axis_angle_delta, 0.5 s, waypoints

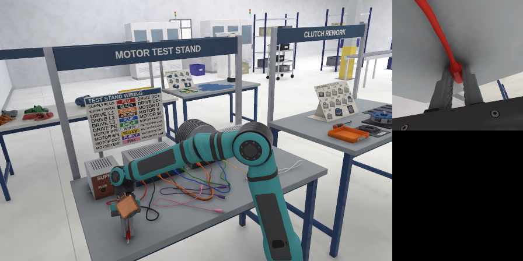R 453 471 17, -47 17 -87, -33 -94 0, 15. Base. Camera -438 643 735, 82 -46 -33, -51 -86 -5

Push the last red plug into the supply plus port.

position: 1.7 0.3 5.8; rotation: -0.02 0.02 -1.00 16.3; gripper: 0.0
base: 0.0 0.0 0.0
